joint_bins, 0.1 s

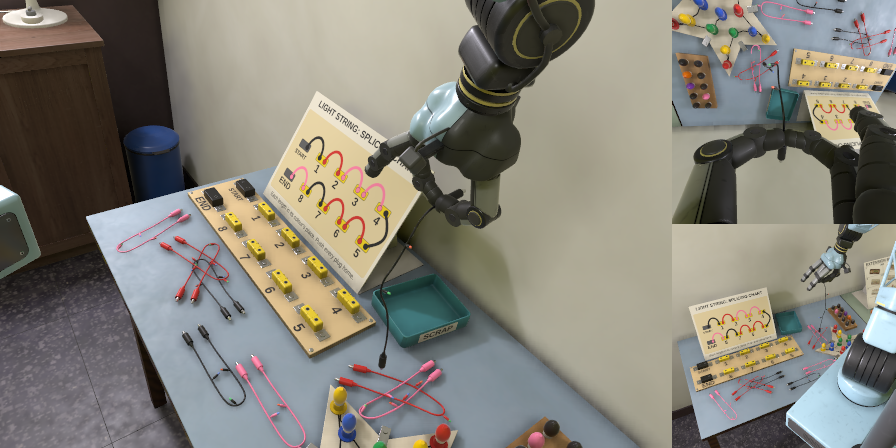R joints 79 34 36 111 -4 39 -115, 512 -430 397, 25 16 -96, 32 92 24, 0, tips 0 -10 159, 30 95 176, 0 7 162, -30 94 177. Torso joints 705. Base. Camera -15 -559 751, 70 36 -61, 52 -85 9

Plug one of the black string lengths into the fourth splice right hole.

125 123 127 132 121 123 124 0 128 128 128 128 128 128 128 128 128 128 128 128 128 128 128 128
